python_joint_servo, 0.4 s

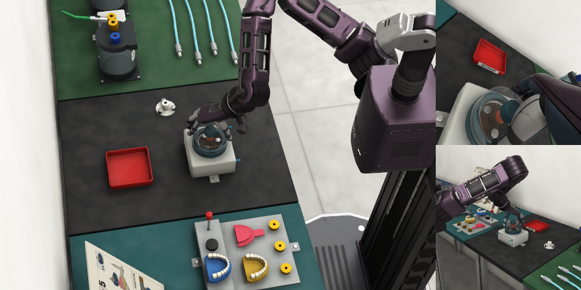R joints 124 30 -137 128 58 -66 122, 461 -116 98, 0 0 -100, 96 -29 0, 81, tips 11 -11 103, 18 90 104, 3 86 105, -11 82 102, -23 83 89. Torso joints 608. Base. Camera 592 980 1566, -8 -58 -81, -100 9 3
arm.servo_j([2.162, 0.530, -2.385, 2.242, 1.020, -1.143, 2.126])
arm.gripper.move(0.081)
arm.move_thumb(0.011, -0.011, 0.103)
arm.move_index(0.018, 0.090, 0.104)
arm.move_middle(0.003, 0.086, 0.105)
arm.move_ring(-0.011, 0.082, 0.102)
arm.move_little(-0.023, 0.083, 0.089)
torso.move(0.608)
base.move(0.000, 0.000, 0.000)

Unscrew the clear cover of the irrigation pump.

arm.servo_j([2.089, 0.863, -2.322, 2.186, 1.056, -0.649, 1.013])
arm.gripper.move(0.072)
arm.move_thumb(0.013, -0.003, 0.105)
arm.move_index(0.017, 0.084, 0.106)
arm.move_middle(0.004, 0.083, 0.106)
arm.move_ring(-0.011, 0.081, 0.102)
